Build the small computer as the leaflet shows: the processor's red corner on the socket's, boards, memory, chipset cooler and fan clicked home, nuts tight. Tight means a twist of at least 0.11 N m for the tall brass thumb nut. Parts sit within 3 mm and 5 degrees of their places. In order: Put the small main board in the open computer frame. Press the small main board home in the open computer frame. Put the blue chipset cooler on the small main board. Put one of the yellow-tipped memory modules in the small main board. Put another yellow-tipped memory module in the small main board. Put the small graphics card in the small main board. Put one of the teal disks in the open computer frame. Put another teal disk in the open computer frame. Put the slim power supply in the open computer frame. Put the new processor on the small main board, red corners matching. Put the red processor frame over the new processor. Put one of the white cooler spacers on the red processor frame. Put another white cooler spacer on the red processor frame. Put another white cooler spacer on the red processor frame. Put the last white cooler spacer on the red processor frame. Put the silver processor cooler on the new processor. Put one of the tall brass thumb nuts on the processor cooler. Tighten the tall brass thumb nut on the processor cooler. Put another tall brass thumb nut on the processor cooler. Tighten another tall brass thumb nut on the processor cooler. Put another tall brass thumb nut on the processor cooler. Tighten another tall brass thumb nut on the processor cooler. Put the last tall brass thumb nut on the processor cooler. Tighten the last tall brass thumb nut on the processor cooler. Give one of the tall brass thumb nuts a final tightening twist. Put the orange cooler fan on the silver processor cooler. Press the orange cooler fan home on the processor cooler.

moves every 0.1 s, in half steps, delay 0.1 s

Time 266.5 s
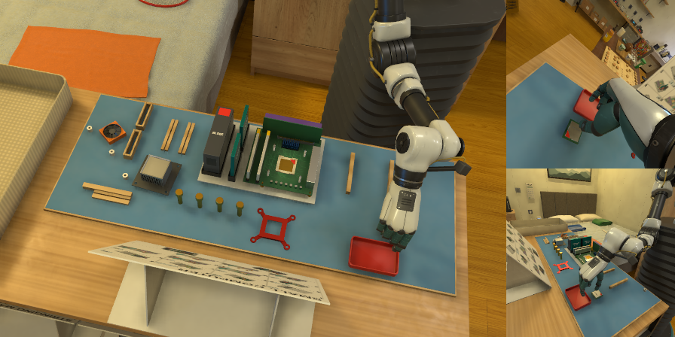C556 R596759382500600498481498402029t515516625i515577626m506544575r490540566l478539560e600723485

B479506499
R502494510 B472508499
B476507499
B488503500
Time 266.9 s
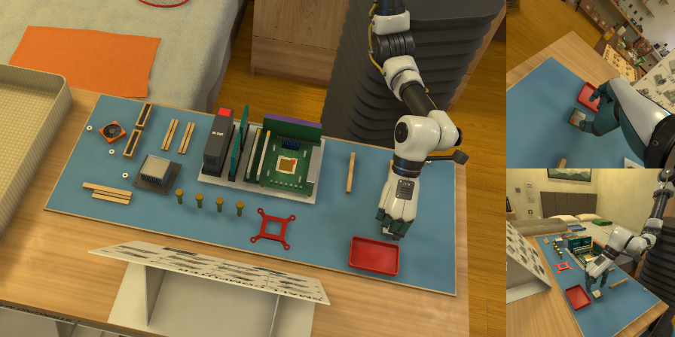C556 R597758393500600498481498402029t515516625i515577626m506544575r490540566l478539560e601724496

hold
hold
hold
hold
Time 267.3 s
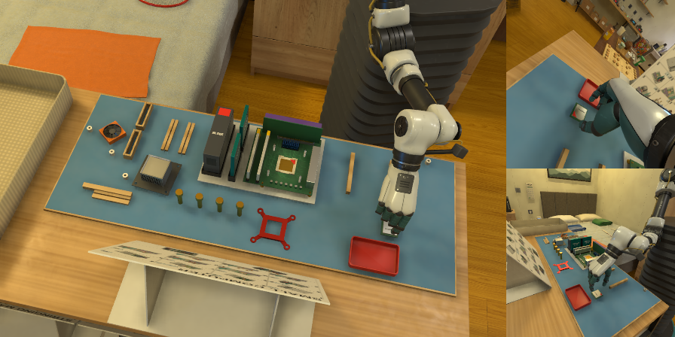C556 R597760391500600499481499402029t515516625i515577626m506544575r490540566l478539560e601723495

hold
hold
hold
hold
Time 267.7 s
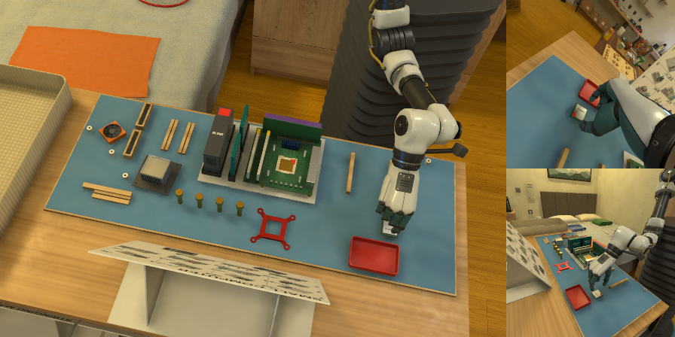C556 R597759393500600498481498402029t515516625i515577626m506544575r490540566l478539560e601724496

hold
R502500499
R500508500
R500516500
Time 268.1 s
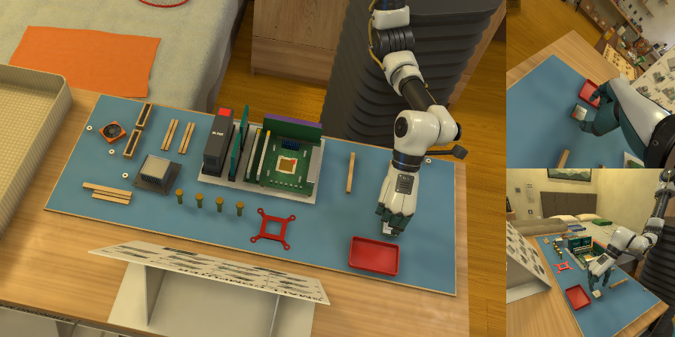C556 R597760392500600498481498402029t515516625i515577626m506544575r490540566l478539560e601724496

R500516500
R501510502
R501502502
hold
